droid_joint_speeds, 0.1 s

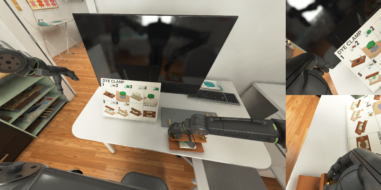R joints 86 52 -119 125 60 -42 18, 368 -129 99, -9 -20 -97, 40 89 -22, 13, tips 12 26 105, 18 51 105, 3 53 105, -11 54 102, -23 54 92. L joints 32 118 -26 125 99 -50 26, 403 402 382, 0 0 -100, -100 0 0, 81, tips 13 10 103, 18 -89 104, 3 -90 105, -11 -90 102, -24 -88 86. Torso joints 741. Base. Camera 132 16 663, 69 12 -72, 17 -99 0

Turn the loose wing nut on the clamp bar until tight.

[0.01, -0.01, -0.02, -0.01, 0.00, 0.01, 0.01, 0.88, 0.006, 0.004, -0.009, 0.000, 0.000, 0.000, 0.000, 0.000, 0.000, 0.000, -0.006, -0.010, 0.000, 0.000, 0.000, 0.00, 0.00, 0.00, 0.00, 0.00, 0.00, 0.00, 0.00, 0.000, 0.000, 0.000, 0.000, 0.000, 0.000, 0.000, 0.000, 0.000, 0.000, 0.000, 0.000, 0.000, 0.000, 0.000, 0.000, 0.000, 0.000, 0.00]
